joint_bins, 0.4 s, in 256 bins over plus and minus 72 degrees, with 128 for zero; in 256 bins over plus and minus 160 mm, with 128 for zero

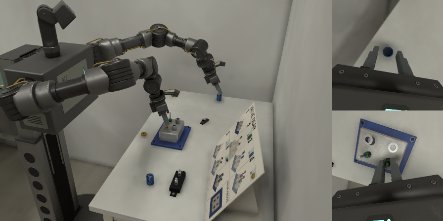R joints 108 -13 -104 86 -67 3 -19, 500 125 102, 24 14 -96, 50 -86 0, 14. L joints 104 51 -124 63 -52 1 -50, 672 596 67, 41 19 -89, 42 -91 0, 43. Torso joints 723. Base. Camera 848 -981 830, -26 83 -50, 95 30 0

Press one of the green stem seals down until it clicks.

125 128 126 128 129 126 128 1 123 127 129 127 132 127 129 99 128 128 128 128
